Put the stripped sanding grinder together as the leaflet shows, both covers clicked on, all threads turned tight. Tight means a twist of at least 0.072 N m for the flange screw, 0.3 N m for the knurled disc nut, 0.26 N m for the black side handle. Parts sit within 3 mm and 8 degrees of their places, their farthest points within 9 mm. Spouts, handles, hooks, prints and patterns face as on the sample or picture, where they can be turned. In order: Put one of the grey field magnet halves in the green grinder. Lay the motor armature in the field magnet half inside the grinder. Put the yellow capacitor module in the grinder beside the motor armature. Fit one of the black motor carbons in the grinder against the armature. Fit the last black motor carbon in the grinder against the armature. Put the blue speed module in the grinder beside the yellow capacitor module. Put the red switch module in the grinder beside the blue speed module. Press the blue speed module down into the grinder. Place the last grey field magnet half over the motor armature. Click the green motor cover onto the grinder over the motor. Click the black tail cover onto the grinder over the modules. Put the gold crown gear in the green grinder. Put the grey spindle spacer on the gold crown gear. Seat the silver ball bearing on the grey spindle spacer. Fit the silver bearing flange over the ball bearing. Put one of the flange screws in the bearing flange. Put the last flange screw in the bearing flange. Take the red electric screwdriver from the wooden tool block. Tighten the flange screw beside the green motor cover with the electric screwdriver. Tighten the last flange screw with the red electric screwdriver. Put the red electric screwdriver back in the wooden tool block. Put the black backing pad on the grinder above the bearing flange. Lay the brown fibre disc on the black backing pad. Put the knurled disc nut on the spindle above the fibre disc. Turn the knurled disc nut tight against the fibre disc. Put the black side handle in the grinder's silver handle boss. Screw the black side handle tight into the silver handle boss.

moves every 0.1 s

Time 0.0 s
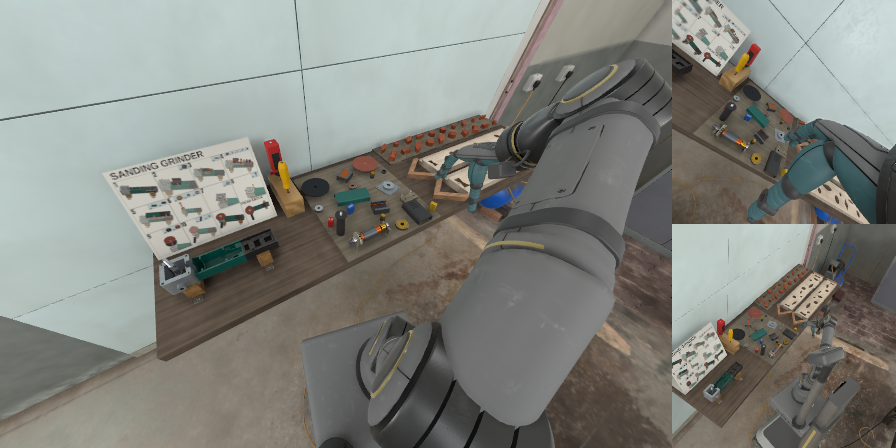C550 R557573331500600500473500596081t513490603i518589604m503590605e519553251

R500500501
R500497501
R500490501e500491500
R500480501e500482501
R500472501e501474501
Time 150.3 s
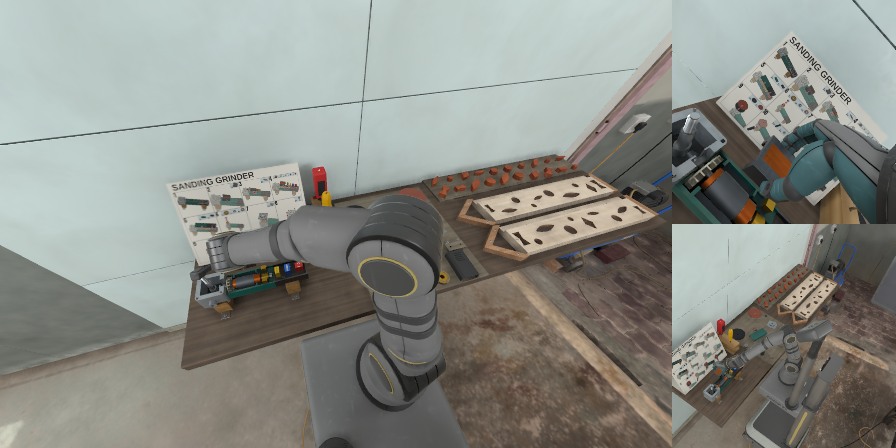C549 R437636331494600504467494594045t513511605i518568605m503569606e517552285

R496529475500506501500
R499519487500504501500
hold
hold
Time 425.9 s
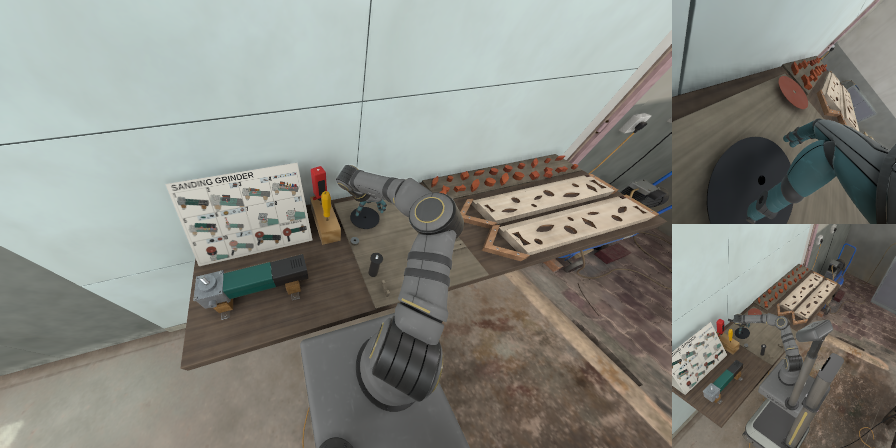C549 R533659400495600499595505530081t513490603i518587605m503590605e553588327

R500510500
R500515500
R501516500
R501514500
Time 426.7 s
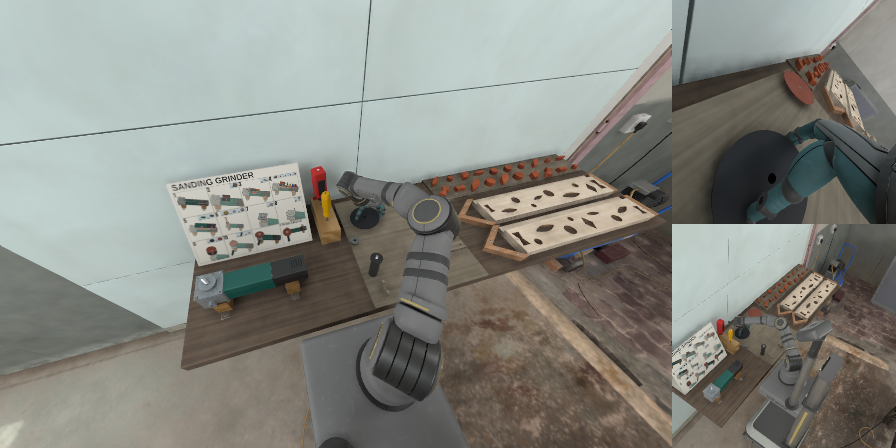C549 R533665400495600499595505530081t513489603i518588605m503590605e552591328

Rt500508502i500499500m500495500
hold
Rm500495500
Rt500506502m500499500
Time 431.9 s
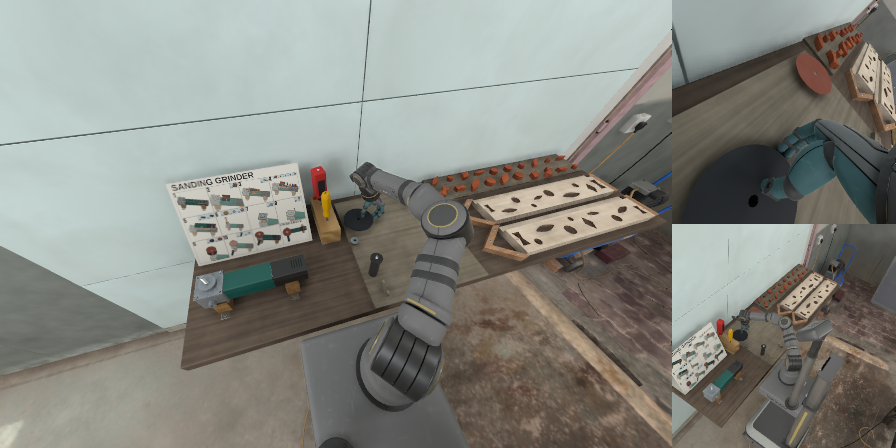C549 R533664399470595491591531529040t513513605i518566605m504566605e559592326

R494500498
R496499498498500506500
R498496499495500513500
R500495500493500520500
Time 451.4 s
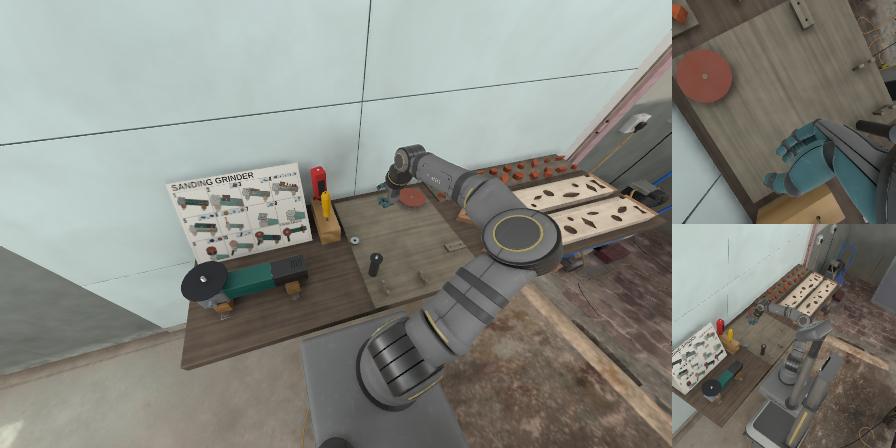C549 R542633397462558573527582449026t513520604i518558605m504559605e572573301

R551522527494527497500
R547522525494527498500
R543522524494527498500
R539522522494527499500
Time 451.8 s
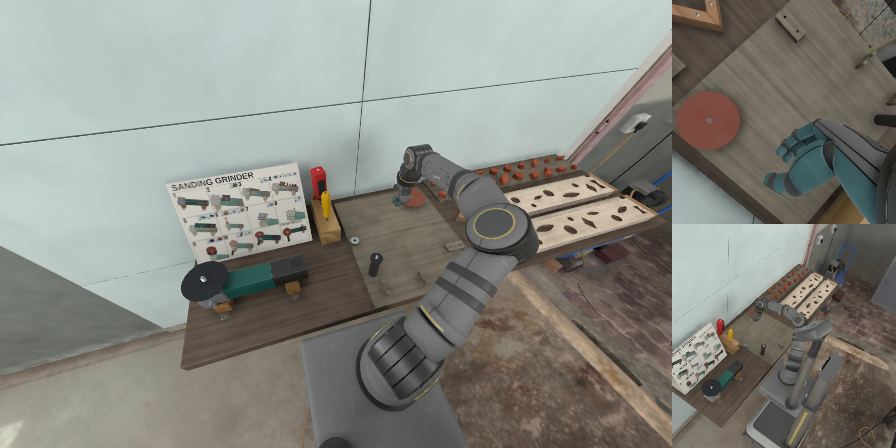C549 R557640405485563576513578438026t513520604i518558605m504559605e570578309

R536521521494527499500
R531521518494527500500
R527520516494527500500
R522520514494527500500
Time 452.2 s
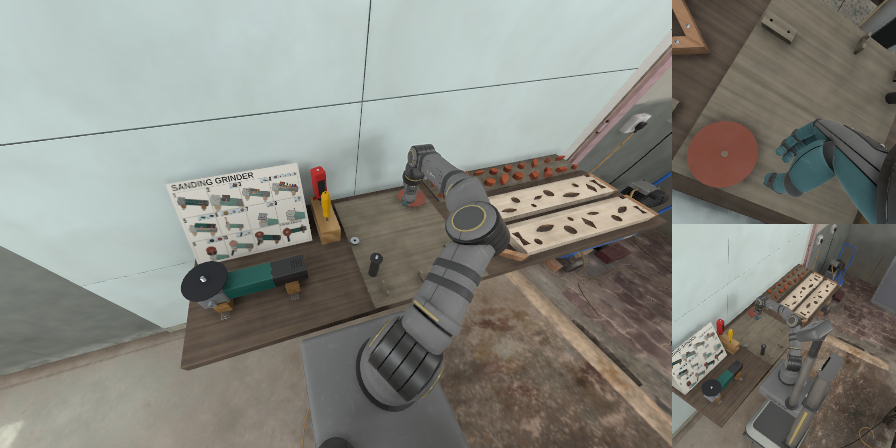C549 R569647411506568573495573432026t513520604i518558605m504559605e567586318

R518519512495527501500
R513519509495525501500
R509518507495523501500
R506515504496519501500
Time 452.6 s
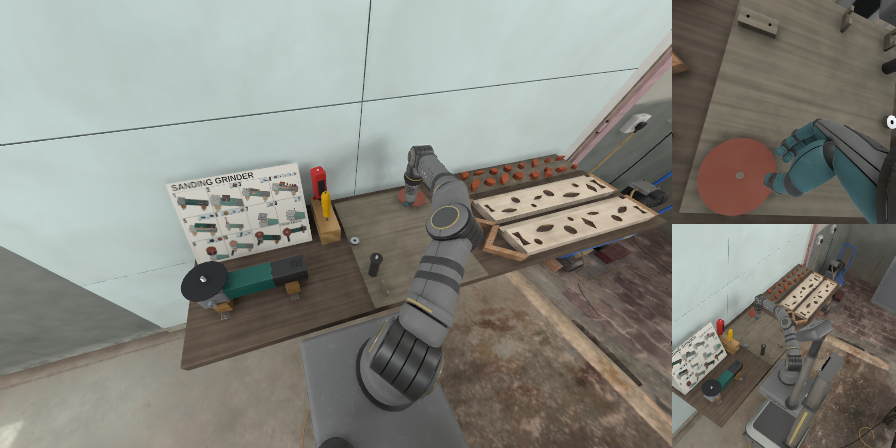C549 R574653414524572565475569432026t513520604i518558605m504559605e562594325

R503512503497514501500
R501507501499509501500
hold
R500501500500502500500
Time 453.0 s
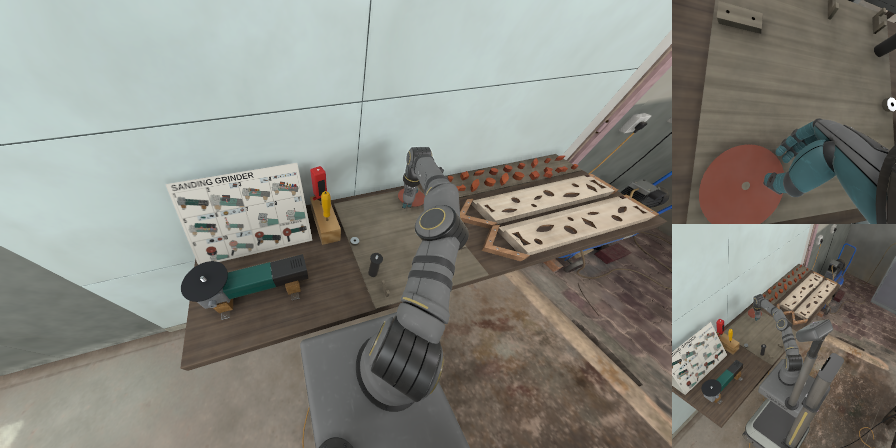C549 R575656414531574560466567434026t513520604i518558605m504559605e559598328

hold
hold
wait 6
R500505500
R500511500
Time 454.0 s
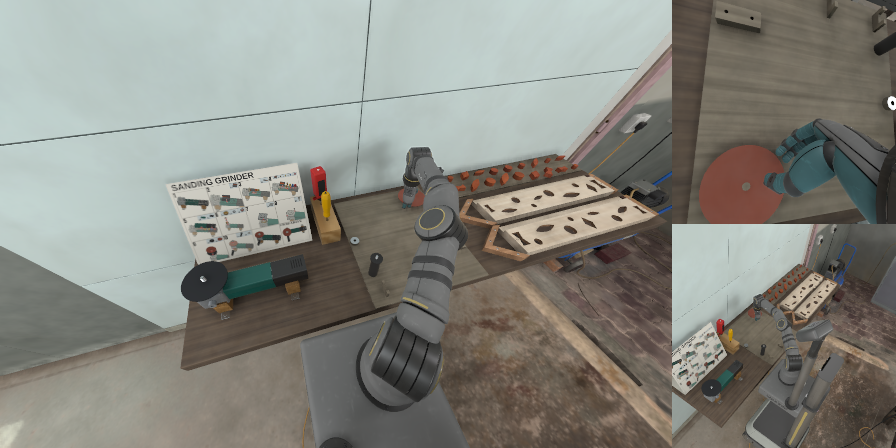C549 R575656414531574559466567434026t513520604i518558605m504559605e559599328

R500516500
R500517500
R500514500
R501510501
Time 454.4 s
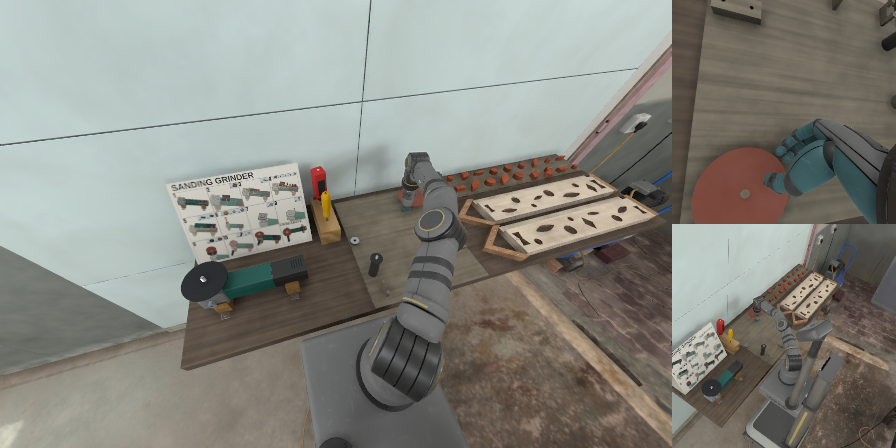C549 R575661414531574559466567434026t513520604i518558605m504559605e559600328

R502506504
R504502507
R504500508501500500500
R505499508502500499500t500503500i500498500m500497500
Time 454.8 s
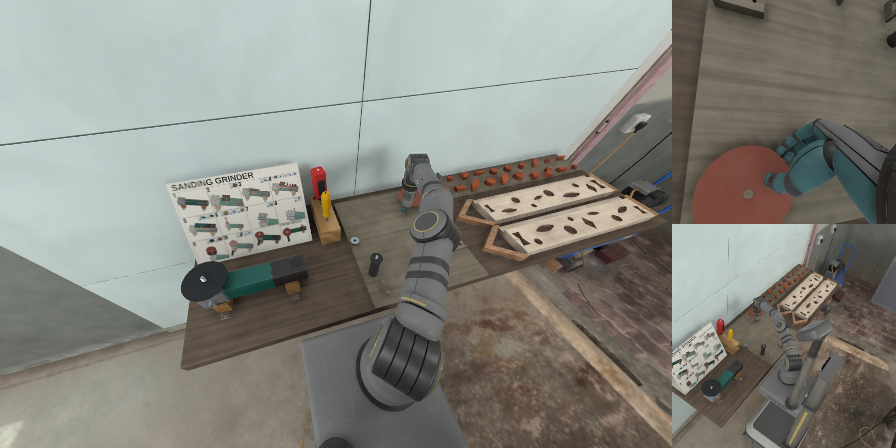C549 R576663416531574559466567434026t513520604i518558605m504559605e557604330

R503498506506500497500t500505500i500495500m500495500
R502498503510500494500t500505500m500495500
R500497499514500492500t500505500i500495500m500495500
R498497496517500491500t500504500i500495500m500495500
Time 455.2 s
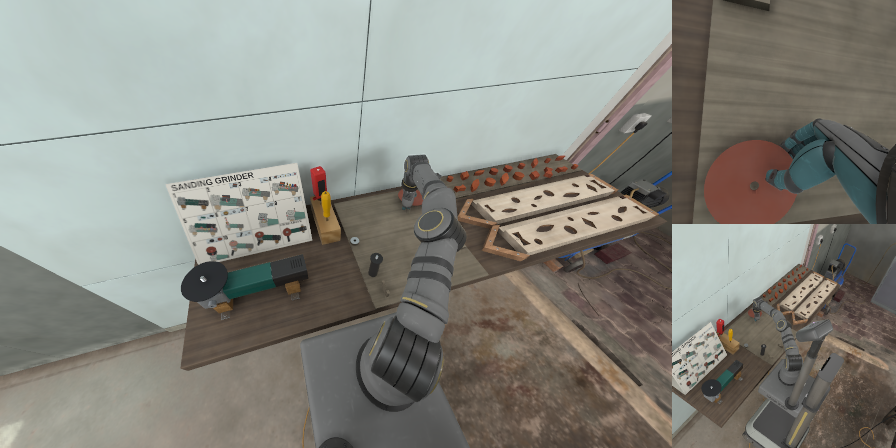C549 R577662418535567565469574440016t513525605i518554605m504553605e560600327

R497498494519500490500t500504500i500495500m500495500
R497499493520500490500t500504500i500495500m500495500
R497499493520500490500t500505500i500495500m500494500
R497500494518499491500t500505500i500495500m500494500
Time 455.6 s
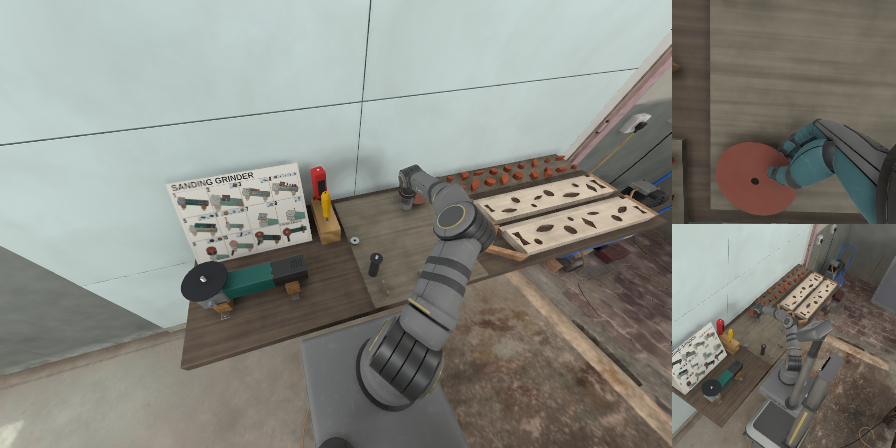C549 R577661417541548577478587457005t513530605i518548606m504547606e564588320

R496500495516499492500t500505500i500494500m500494500
R497500496514499494500t500505500
R497499497511500495500t500502499i500498499m500499499
R498498498508500497500t500506497i500496498m500498498
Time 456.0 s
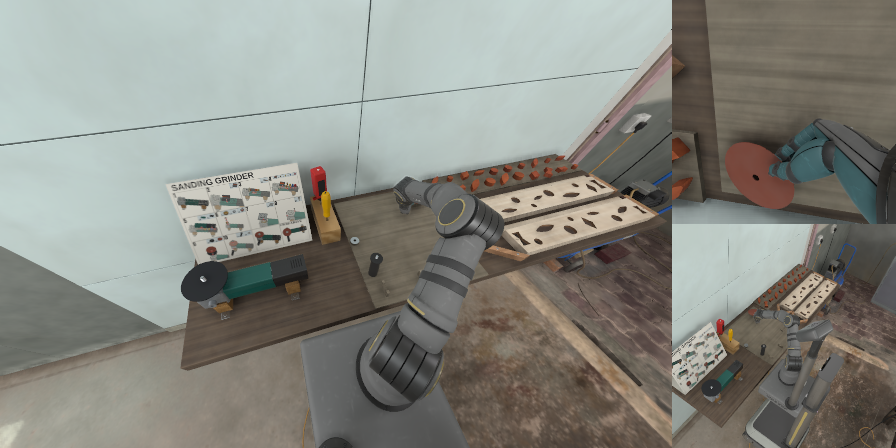C549 R576660416544532584485595471000t513533605i518544606m503543606e562581318

R499498499505500498500t501510496i499494497m500497498
Rt501512495i500496497m500496498
Rt501514495i500496498m500495498
hold
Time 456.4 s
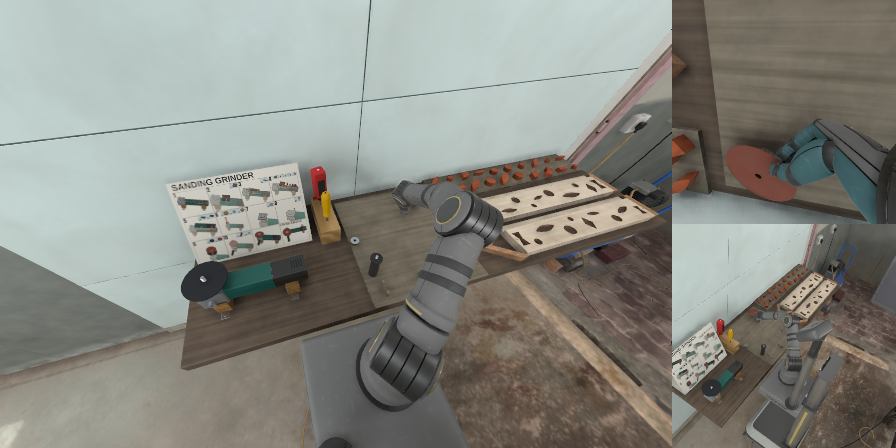C549 R576659415544528585487596476000t513533604i518543605m503543605e560579318

Rt501512496i499494497
hold
R500498500
R499489501
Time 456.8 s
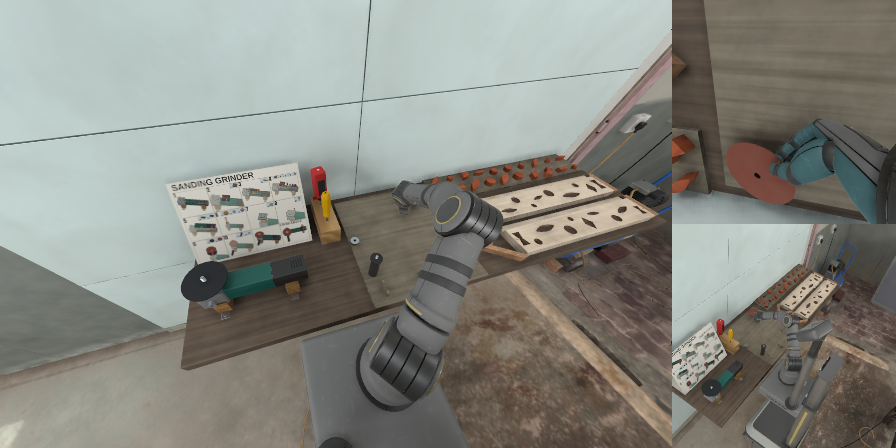C549 R575659415544528585487596476000t513534604i518543605m503543605e560579318

R497477502
R487460503
R476447504
R463441501
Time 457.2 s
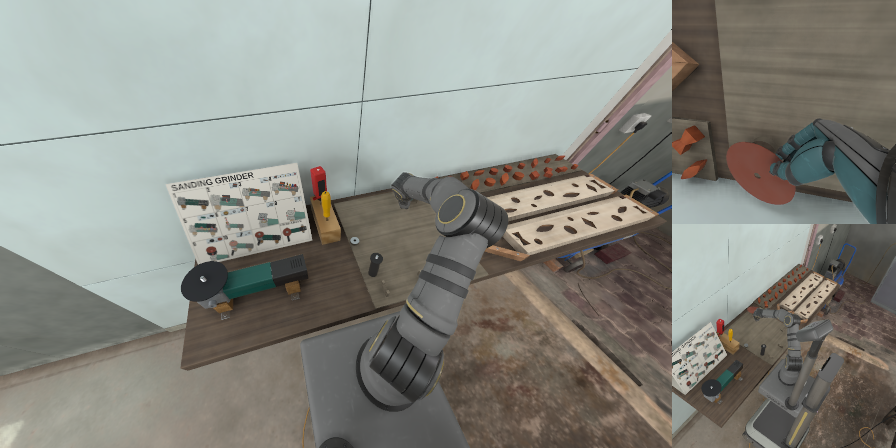C549 R573650416544528585487596476000t513534604i518544605m503543605e559576315

R453441498
R445445492
R440449486
R437453480500499500500
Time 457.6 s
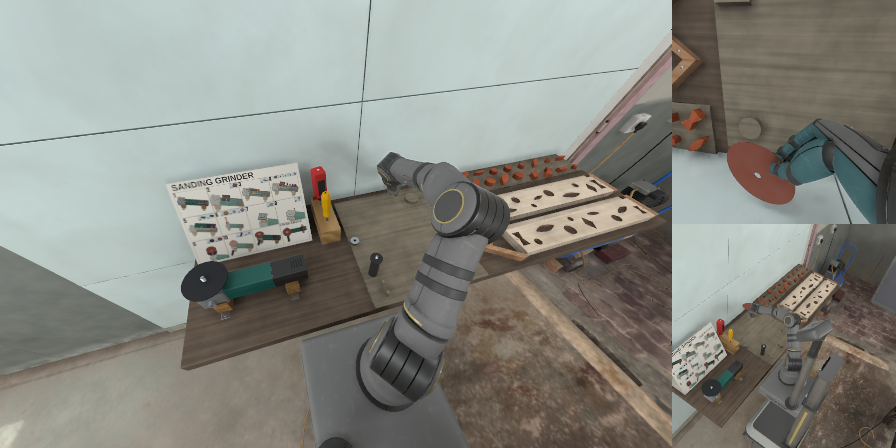C549 R558633415544528585487596476000t513534604i518544605m503543605e553567311

R435456476
R435460473
R435463470500498500500
R434467467500498500500
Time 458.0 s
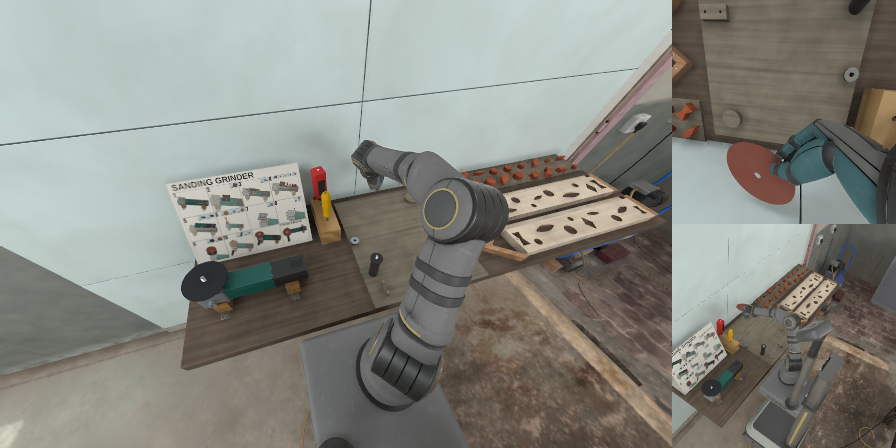C549 R538620407543527586487596476000t513534604i518544605m503543605e545560304

R434469465500497500500
R434472463500497500500
R435474462500496500500
R435477460500496500500
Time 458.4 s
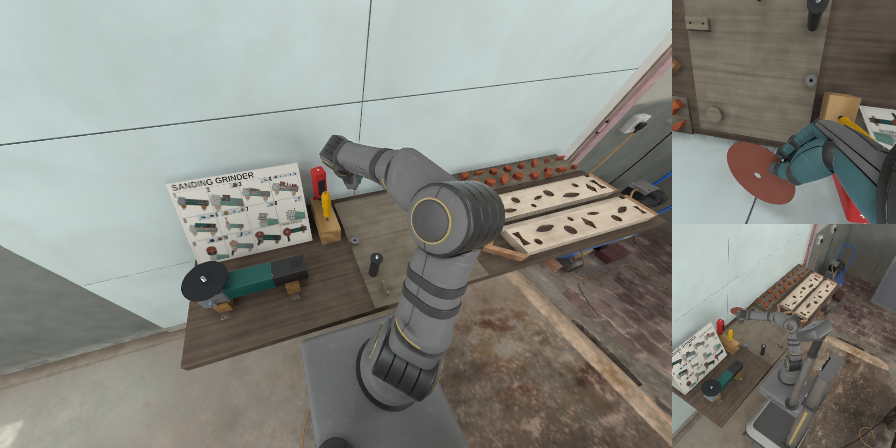C549 R518611396541527587488596476000t513534604i518544605m503543605e537555297

R435479458500495500500
R435482457500495499500
R435485456501494499500e485496488
R435489455501494499500
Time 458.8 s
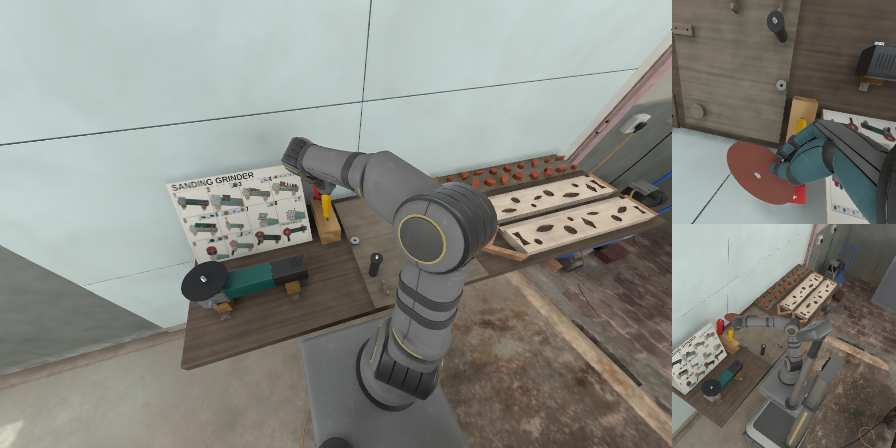C549 R498605383536527589490596475000t513534604i518544605m503543605e531552292

R435492455501493500500
R436495454501492500500
R436499453501492500500
R437502453501491500500
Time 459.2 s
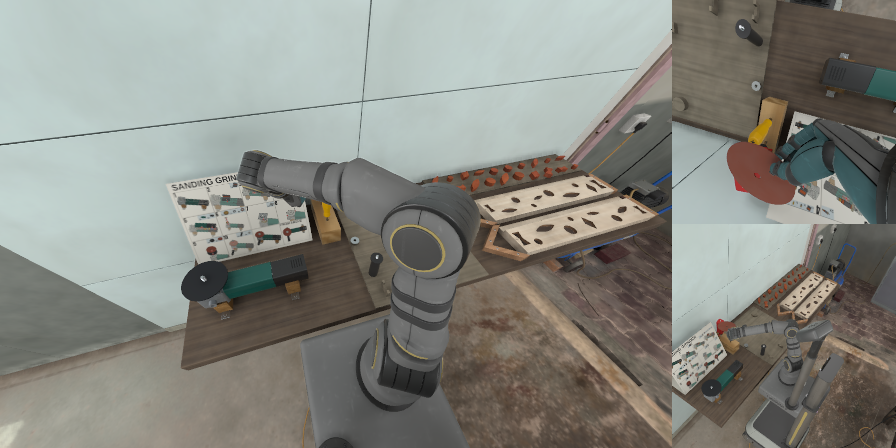C549 R478603369529525592492597476000t513534604i518544605m503543605e527552291

R437505452501491500500
R438508452501490500500
R438511451501490500500
R440514450501489500500
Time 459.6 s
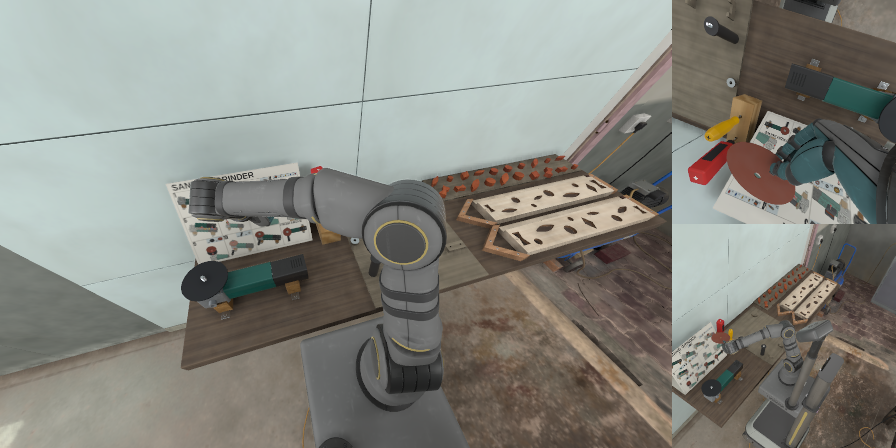C549 R458605355520524595495597477000t513534604i518544605m503543605e521554295

R441516449501489500500
R443518447501489500500
R445519446501488500500
R447522445502487500500
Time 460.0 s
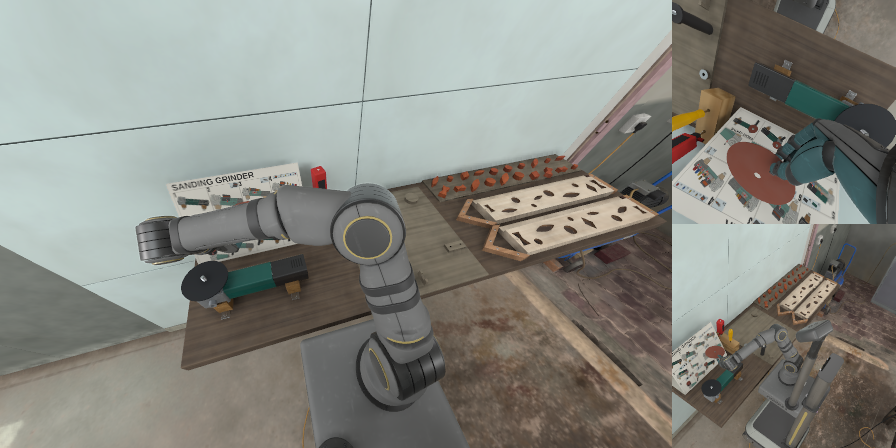C549 R440610339509523597498597477000t513534604i518544605m503543605e510559299

R450524444502486500500
R454528442502484500500e462520498
R460531441502483500500t500511496m501495497
R470534444502481500500
